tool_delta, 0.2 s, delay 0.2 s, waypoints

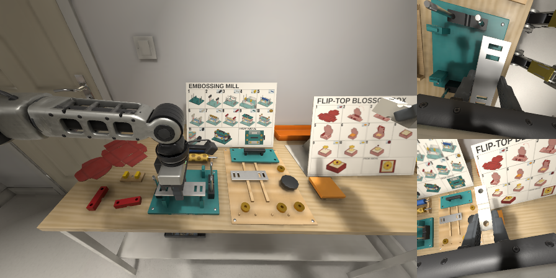R 394 125 242, 0 78 63, 100 0 0, 20. L -77 343 226, 0 100 1, -1 1 -100, 41. Base. Head 0 37. Camera 441, 0 61 80, 100 0 0

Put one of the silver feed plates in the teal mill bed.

R500501499500500500480 L500500525500500499490 B500500500 E499500
